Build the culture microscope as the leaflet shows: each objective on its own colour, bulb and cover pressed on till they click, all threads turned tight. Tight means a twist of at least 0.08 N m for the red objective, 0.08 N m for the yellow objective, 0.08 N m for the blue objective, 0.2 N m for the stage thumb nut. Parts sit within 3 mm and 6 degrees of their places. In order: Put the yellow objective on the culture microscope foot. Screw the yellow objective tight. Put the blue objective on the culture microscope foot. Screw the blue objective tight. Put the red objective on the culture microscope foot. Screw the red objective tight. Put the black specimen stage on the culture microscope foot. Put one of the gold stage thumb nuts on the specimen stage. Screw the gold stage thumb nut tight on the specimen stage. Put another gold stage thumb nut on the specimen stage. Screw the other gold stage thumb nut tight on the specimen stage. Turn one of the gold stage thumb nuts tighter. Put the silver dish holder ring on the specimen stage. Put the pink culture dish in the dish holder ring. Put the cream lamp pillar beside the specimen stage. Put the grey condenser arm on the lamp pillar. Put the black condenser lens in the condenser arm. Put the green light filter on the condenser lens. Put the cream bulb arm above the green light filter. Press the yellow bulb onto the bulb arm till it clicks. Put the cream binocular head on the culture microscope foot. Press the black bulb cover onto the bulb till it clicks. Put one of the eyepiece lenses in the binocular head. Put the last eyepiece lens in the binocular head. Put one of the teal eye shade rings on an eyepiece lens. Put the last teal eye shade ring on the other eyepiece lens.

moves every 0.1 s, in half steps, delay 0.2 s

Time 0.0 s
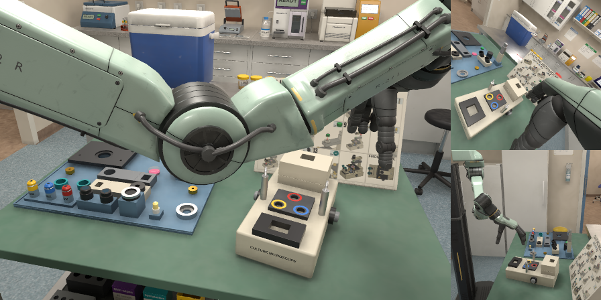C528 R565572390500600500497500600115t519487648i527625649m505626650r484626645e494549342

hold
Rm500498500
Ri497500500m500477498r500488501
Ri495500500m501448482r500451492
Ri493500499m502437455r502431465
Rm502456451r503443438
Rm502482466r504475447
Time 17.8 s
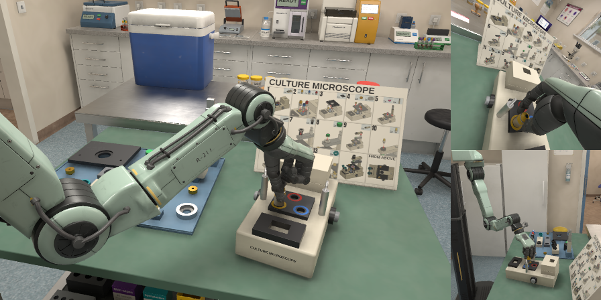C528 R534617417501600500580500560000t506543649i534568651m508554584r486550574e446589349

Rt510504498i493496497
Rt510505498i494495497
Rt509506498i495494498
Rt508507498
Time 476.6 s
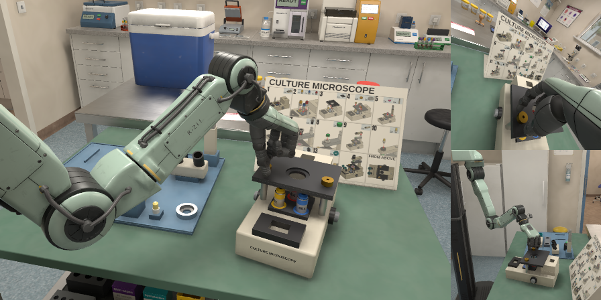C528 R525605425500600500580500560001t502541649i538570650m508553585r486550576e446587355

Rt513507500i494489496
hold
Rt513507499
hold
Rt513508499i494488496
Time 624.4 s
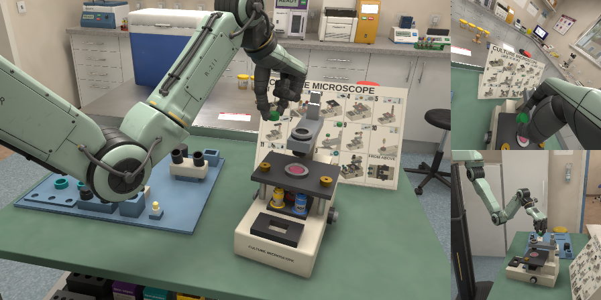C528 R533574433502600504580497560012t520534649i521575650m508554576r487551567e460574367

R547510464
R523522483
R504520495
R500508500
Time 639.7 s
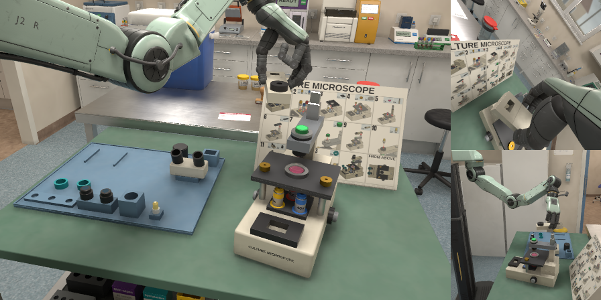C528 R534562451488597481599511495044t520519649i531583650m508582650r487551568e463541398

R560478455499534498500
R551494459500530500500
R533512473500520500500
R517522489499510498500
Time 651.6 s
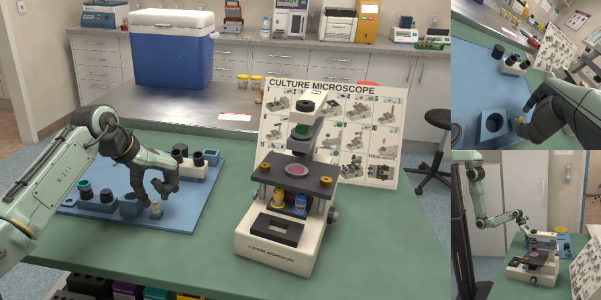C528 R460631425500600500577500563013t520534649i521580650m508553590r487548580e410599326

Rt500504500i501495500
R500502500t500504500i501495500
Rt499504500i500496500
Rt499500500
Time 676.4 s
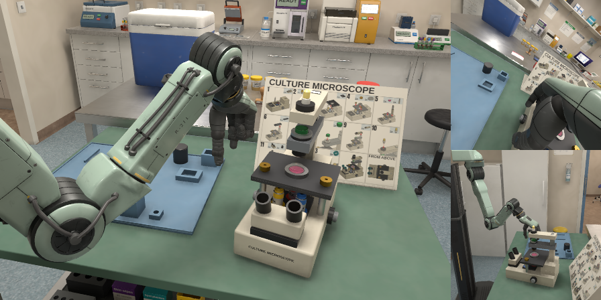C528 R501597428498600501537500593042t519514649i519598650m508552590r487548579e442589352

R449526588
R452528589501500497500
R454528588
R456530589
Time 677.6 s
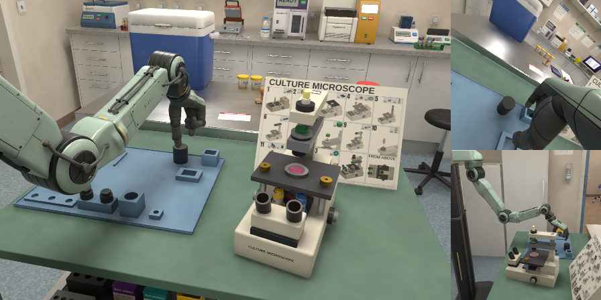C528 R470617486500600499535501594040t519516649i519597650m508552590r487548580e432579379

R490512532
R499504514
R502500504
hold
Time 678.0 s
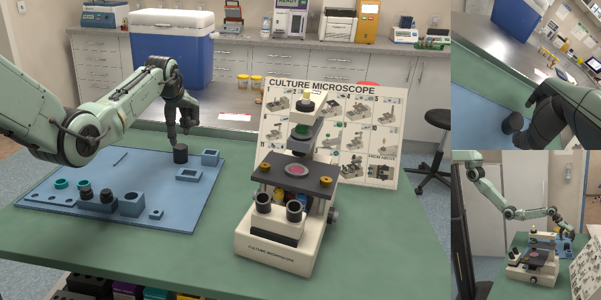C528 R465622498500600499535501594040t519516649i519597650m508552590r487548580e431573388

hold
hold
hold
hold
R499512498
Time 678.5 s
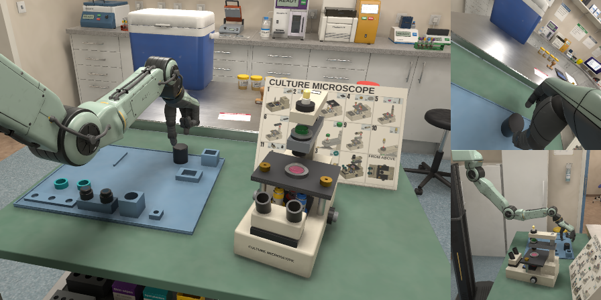C528 R466622499500600500535500594040t519516649i519597650m508552590r487548580e431573388

R499526498
R499530498
R500528500
R500528500
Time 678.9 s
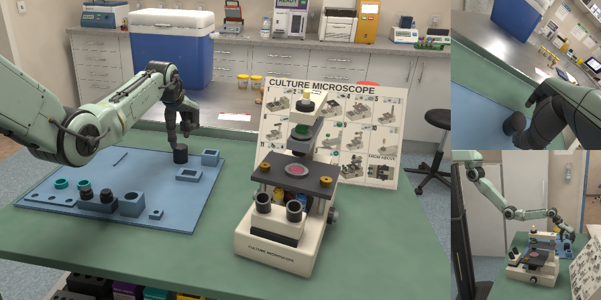C528 R465625499500600500535500594040t519516649i519597650m508552590r487548580e431573388

R499526498t500502500i500498500
R499520498t500505500i500495500
R500516500t500505500i500495500
R500510500t500504500i500495500
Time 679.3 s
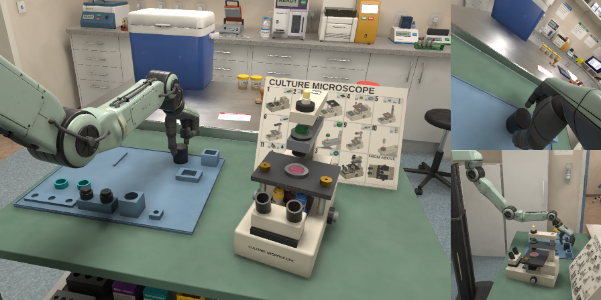C528 R465631498500600500535500594038t519517649i519596650m508552590r487548580e431573387

Rt500504500i500495500
R500500500i500495500
Rt500504500i500495500
Rt500504500i500495500
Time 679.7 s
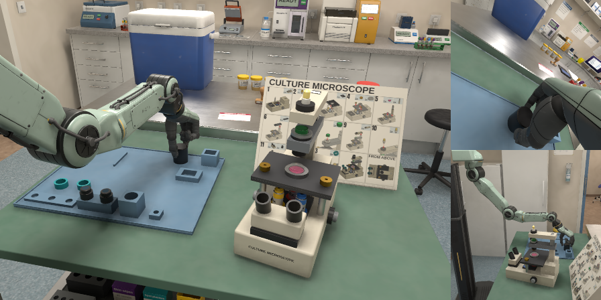C528 R465633499500600500535500594029t519522649i520589650m508552590r487548580e431573387

Rt501500500i500499500
Rt501505499i501494499m500500499r500500499
Rt501511498i502488498m500500496r500500496
Rt501515497i502485497
Rm500500496r500500496
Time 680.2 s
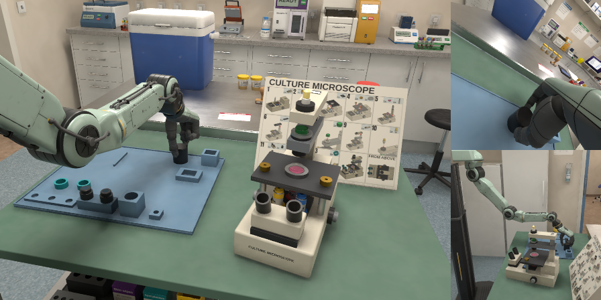C528 R465633499500600500535500594026t520524649i520587650m508552589r487548579e431573387

R500496500t501516497i502485497m500500496r500500497
R500480500m500500496r500500497
R503462496m500500496r500500497
R513440486500502500500m500500496r500501497
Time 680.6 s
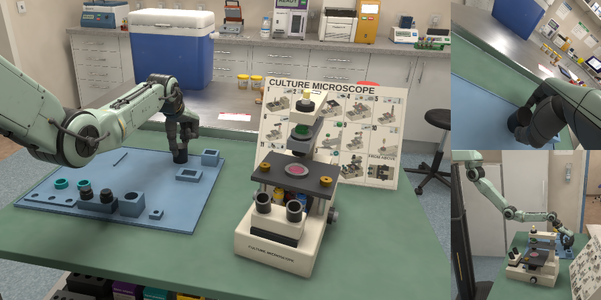C528 R465632499500600500535500594025t520525648i520586650m508553583r487548574e431573387

R527426474500504500500m500500496r500501497
R540420461500506500500
R551424450500508500500m500501497r500501497
R557428445500508500500
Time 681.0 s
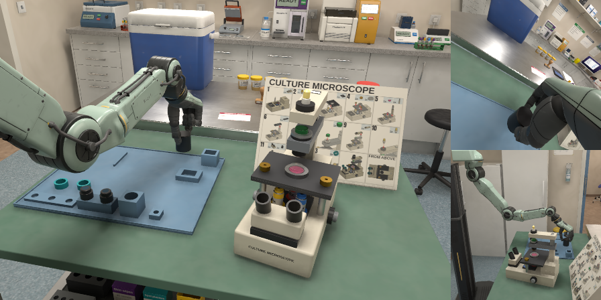C528 R470618495500600501537499593025t520525648i520586650m508553578r487549570e432575386

R559432441498508501500
R561434440498510501500r499502499
R561432440500510500500
R561432440500508500500
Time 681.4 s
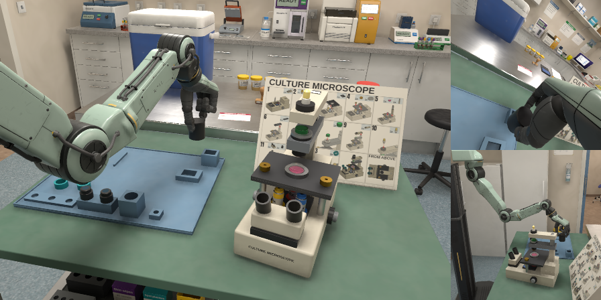C528 R482603483500600501543499590025t520525648i520586650m508554576r487550568e436577381

R561434440500508500500
R561432440500510500500
R561432440498510501500
R561432440497508499500
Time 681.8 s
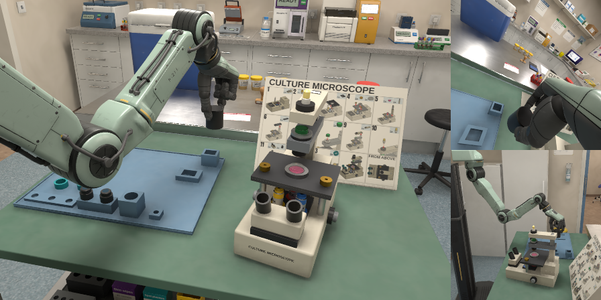C528 R495588470501600503549497587025t520525648i520586650m508554576r486552567e443576378

R562432442499508498500
R561434440500510500500
R561434440500510500500
R559434441500508500500
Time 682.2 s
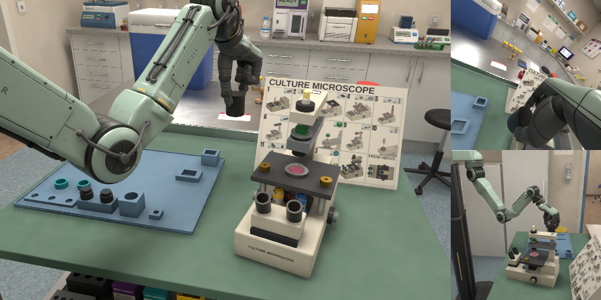C528 R509574457501600503555497583025t520525648i520586650m508554576r486552567e452573376

R559432441500508500500
R559432441500510500500
R559434441500510500500
R559434441500508500500
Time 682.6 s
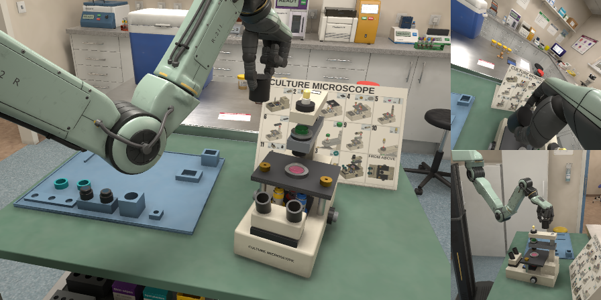C528 R522559444502600504561496579025t520525648i520586650m508554576r486552567e462567375

R559436441500508500500
R562448442500510500500
R558468447500508500500
R538496464500506500500
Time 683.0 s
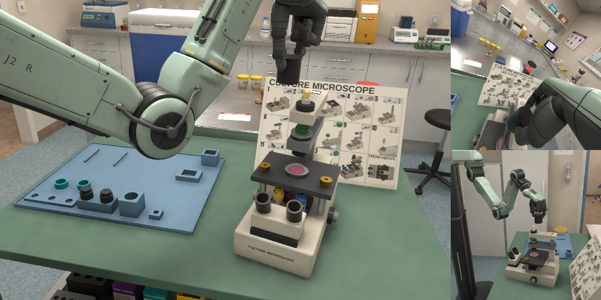C528 R535545431502600504566496575025t520525648i520586650m508554576r486552567e474558372

R517518484
R504520495
R500506500499500498500
hold
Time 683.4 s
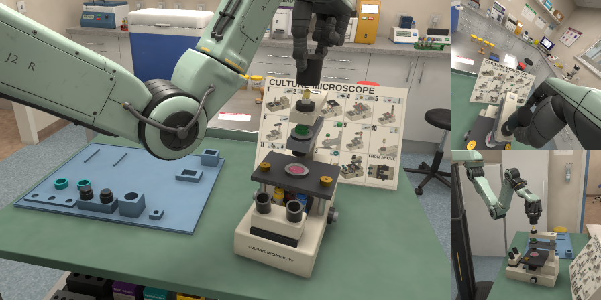C528 R543545424501600504569496573025t520525648i520586650m508554576r486552567e479556368

hold
hold
R498500501
hold
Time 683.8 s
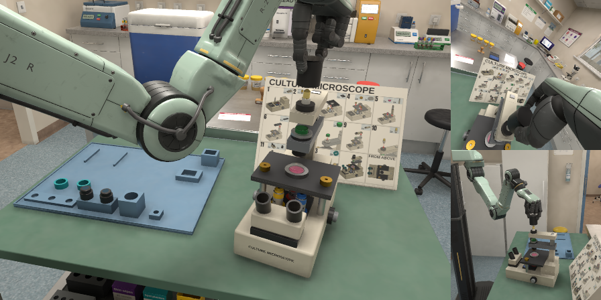C528 R543545424502600504569496573025t520525648i520586650m508554576r486552567e479556368

hold
hold
hold
R499504498
R499508498
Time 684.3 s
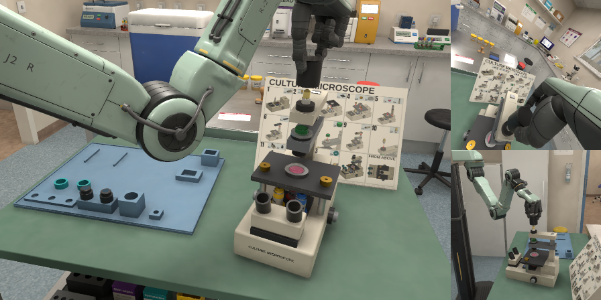C528 R542545424502600504569496573025t520525648i520586650m508554576r486552567e479556368

R500510500
R500512500
R500512500
R500510500
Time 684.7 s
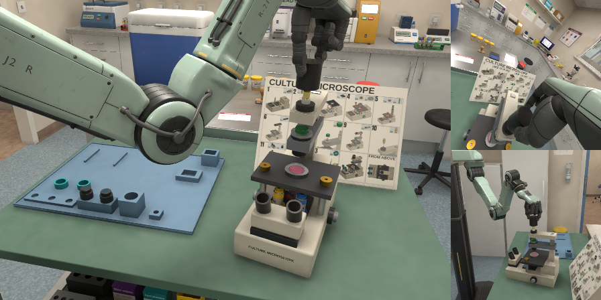C528 R542547424502600504569496573025t520525648i520586650m508554576r486552567e478557367

R500510500
R500510500
R500510500
R499510498
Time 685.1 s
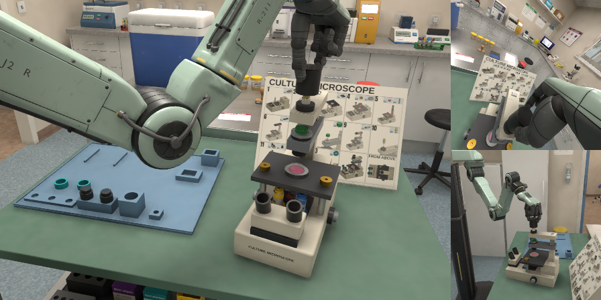C528 R543550424502600504569496573025t520525648i520586650m508554576r486552567e477559367

R497510499
R498510501
R500510500
R500510500
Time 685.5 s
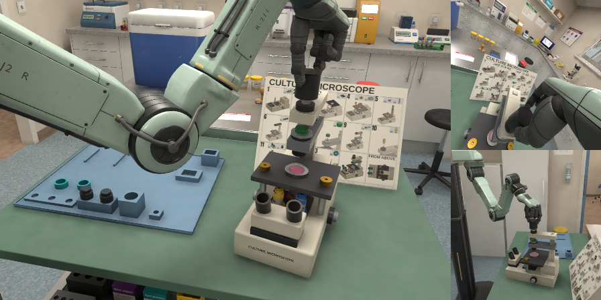C528 R542552424502600504569496573025t520525648i520586650m508554576r486552567e476560366

R500510500t502515498i501484497
R500510500
R500510500
R498510501
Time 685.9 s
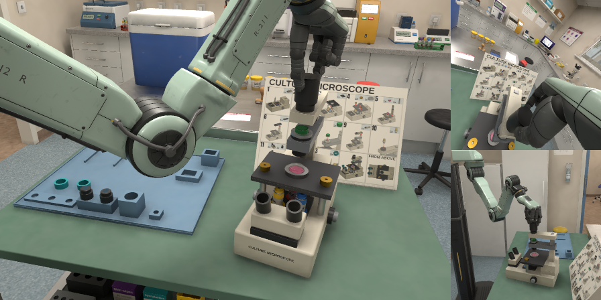C528 R543554424502600504569496573026t520525649i520586650m508554576r486552567e475562365

R498512501
R500510500
R500510500
R500510500
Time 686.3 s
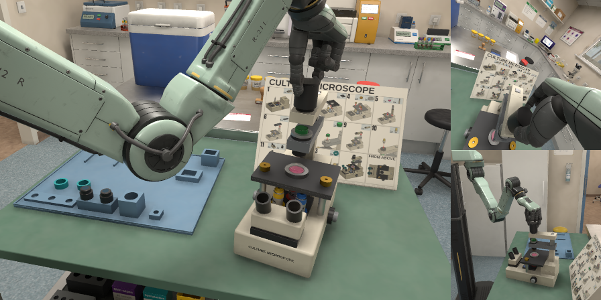C528 R542557424502600504569496573026t520525649i519585650m508554576r486552567e474563365

hold
hold
R500508500t502520495i503481495m500500501r500499501
R500514500t502532491i505469490
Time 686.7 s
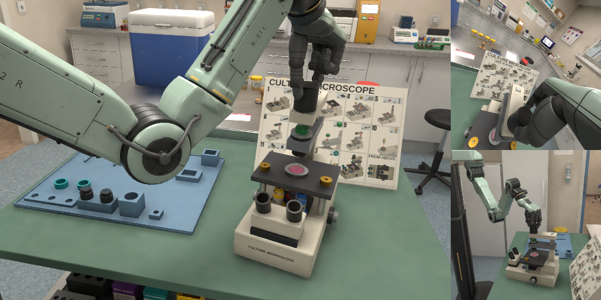C528 R543558424502600504569496573026t520525649i519585650m508554576r486552567e474564364

R498518501t504540487i507462486
R499522503
R499526503t504541486i503460484
R498528505t505541486m500500499
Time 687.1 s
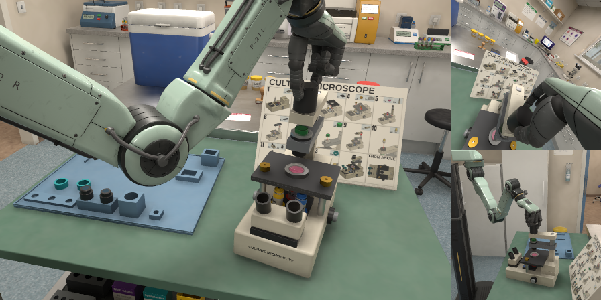C528 R543559424503600504569495572024t519526648i528584650m508554576r486551568e473565364

Rt504540486r500501499
hold
R504524503499500503500
hold
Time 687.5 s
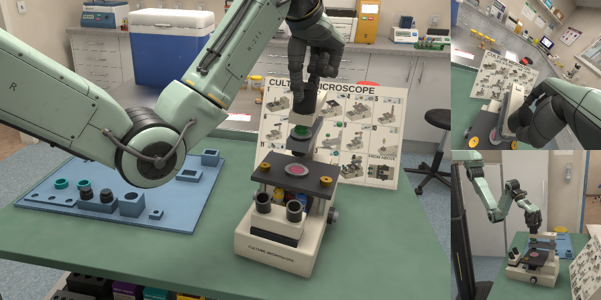C528 R542560424503600505569494572024t517526648i527584650m508554576r486552567e473565364

R502524504
R502522504
R502514504
R502506504
R502498504
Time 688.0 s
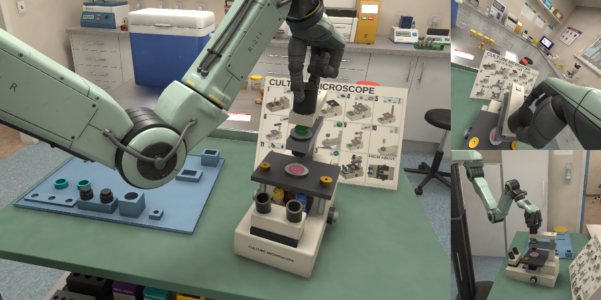C528 R542560424503600505569494572024t516526648i527584650m508554576r486552567e473565364

R501494502t505531491i499468489
R498496501t502511498i499490498
Rt501500500i501500500
Rt501499500i501500500
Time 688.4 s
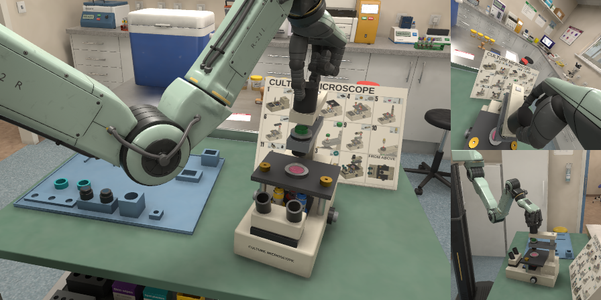C528 R543559424502600504569496572024t516526648i526584650m508554576r486552567e474564364

Ri501500500
R500498500t501499500
Rt501498500i501502500
Rt502492500i499507500m500499504r500498504
Rt502493500i495509499m500498508r501497507
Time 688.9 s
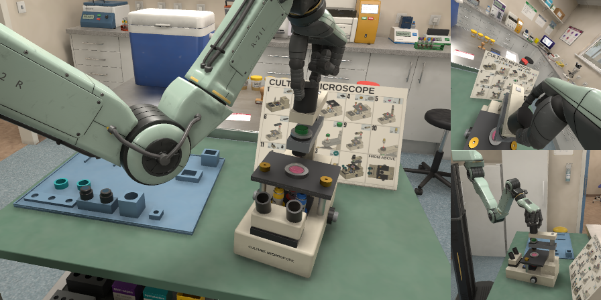C528 R543559424502600504569496572028t516523648i527587651m508554576r486552567e474564364

Rt502496500m500499510r501497508
R500496500t502500501i495502500m500500508r500499507
R499480498i497499500m500501505r500500505
R496462500t501501500m500501503r500500503
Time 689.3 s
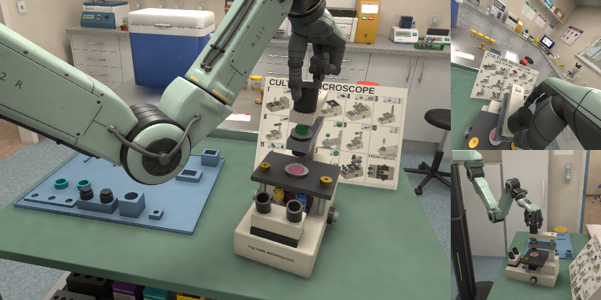C528 R543558424502600504569496572038t518517648i522596650m508552585r487549575e474564364

R478452505499496498500m500500502r500500502
R454458511499492498500
R430492521497490499500
R415532527496488497500
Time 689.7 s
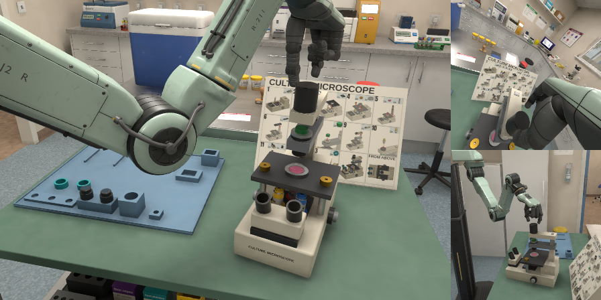C528 R539550425503600504568495574037t519518648i520594650m508552589r487549579e475561366

R410554527496488497500
R412560526497488499500
R414560521497488499500
R413560519497486499500
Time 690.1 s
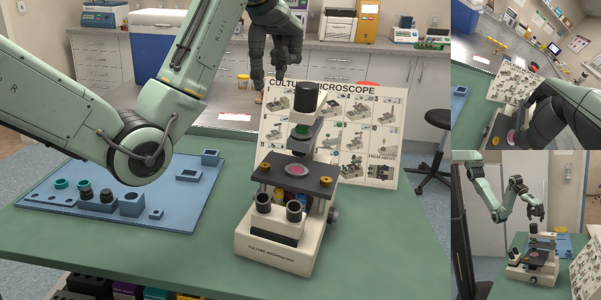C528 R521557430505600502561495579037t519518648i520594650m508552589r487549579e466568369

R412558517497486499500
R410558514497488499500
R409558512497488499500
R408556510497488499500t500501500i500499500
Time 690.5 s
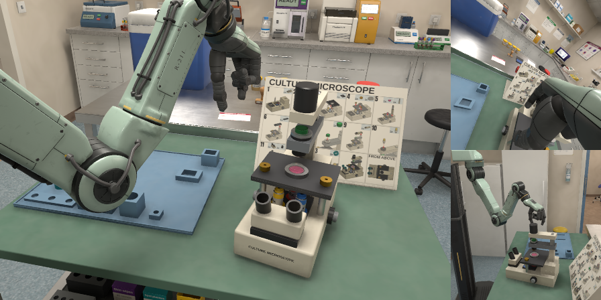C528 R502570434506600501553496585037t519518648i520594650m508552589r487549579e451579366

R409556508497488499500t500505500i500495500
R408556506497488499500
R407556504497488499500t500504500i500496500
R407554504497488499500t500504500i500496500
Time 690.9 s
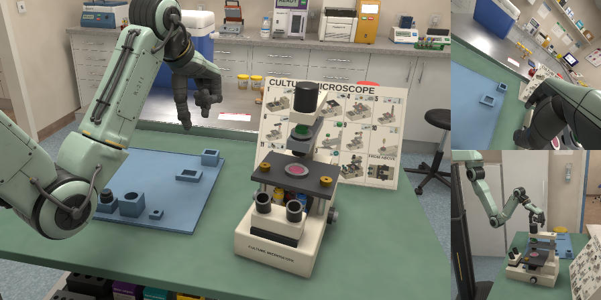C528 R482583436508600500545497589032t519520648i520592650m508552589r487549579e436588361

R408554501497488499500t501516497i502484497m500500497r500500497
R408554501499488498500t500501500i499500500m500501500r500499500
R407554500499490498500t500496501m500500501r500500501
R406554498499490498500r500500502
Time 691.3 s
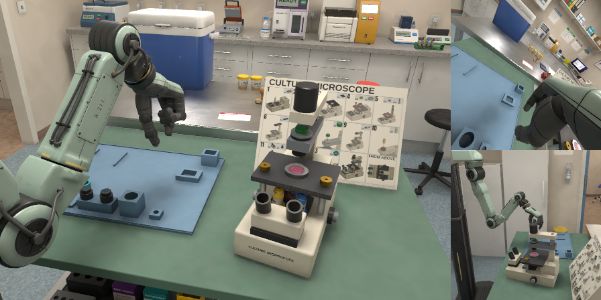C528 R461595437509600498537498593016t520531647i521580649m508552588r487549578e423594351

R408554497497488499500
R407552495497488499500
R406552493499488498500
R408552492499488498500
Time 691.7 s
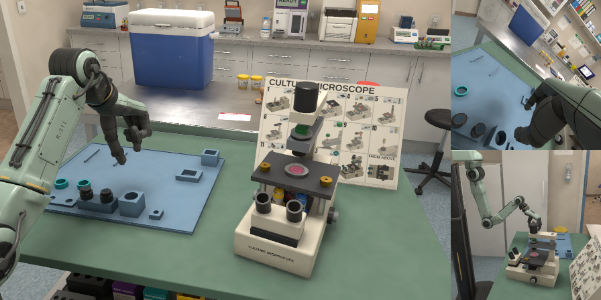C528 R441606436512599497529499596027t520524649i519588650m508552590r487548580e413598340

R413548494498490501500
R422544494498492501500
R441532495500494500500
R461522496500494500500
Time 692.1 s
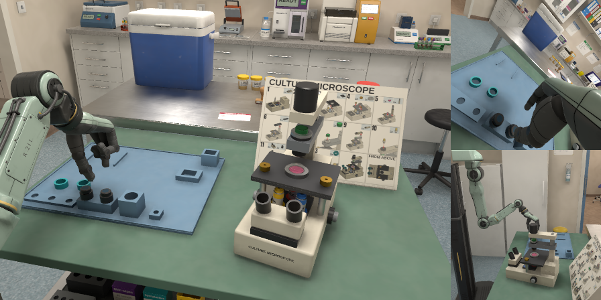C528 R421617435513599497521500598027t520524649i519589650m508552590r487548580e409599330

R483510498
hold
hold
hold
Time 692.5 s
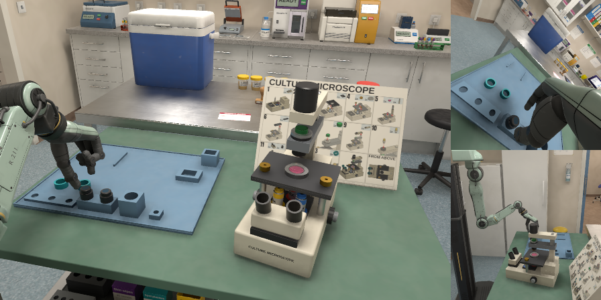C528 R414621434514599498518500598027t520524649i519589650m508552590r487548580e408599327

hold
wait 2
R498512501
R498526501
R500532500
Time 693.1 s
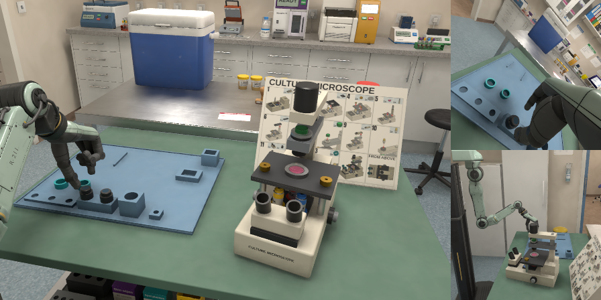C528 R414621434514599498518500598027t520524649i519589650m508552590r487548580e408599326

R500530500
R500526500
R500526500t500503500i500498500
R500522500t500506500i501495500
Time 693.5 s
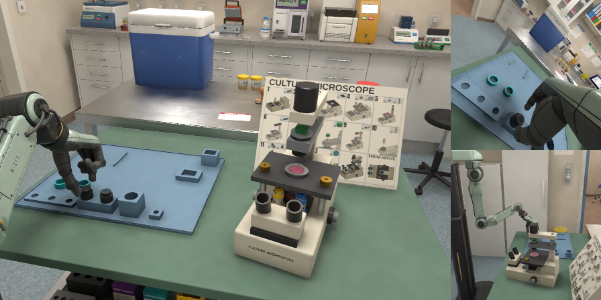C528 R414628434514599497518500598027t520524649i519589650m508552590r487548580e408599324

R500518500t500506500
R500510500t500505500i501495500
Rt500504500i500495500
Rt500504500
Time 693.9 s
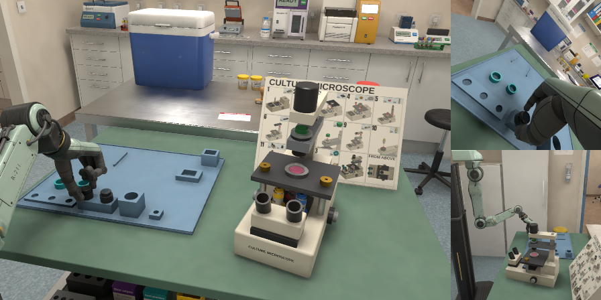C528 R414632434514599497518500598020t520529649i520585650m508552589r487548580e408599323

Rt499500500i500495500
Rt500499500i500498500
Rt500506499i500496499m500500499r500500499
Rt501512497i501492498m500500497r500500496
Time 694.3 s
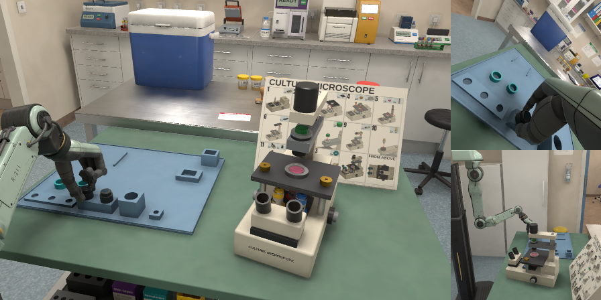C528 R414633434514599498518500598016t520532649i520581650m508552589r487548580e408599322

Rt501515496i501489497m500500496
Ri502489497m500500496r500500496
Rt501513497i502487497m500500496r500500497
R500496500m500500496r500500497
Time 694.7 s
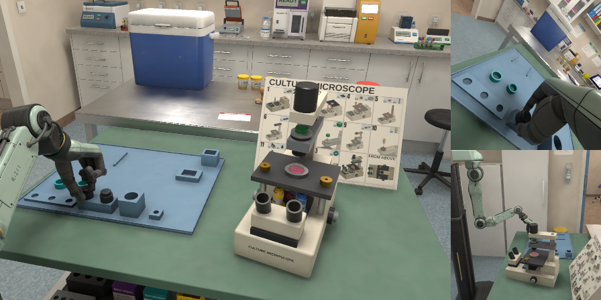C528 R414633434514599498518500598013t520534648i520579650m508552586r487549576e408599322

R500482500m500500496r500501497
R500466500
R502452499500502500500m500500496r500501497
R509446495
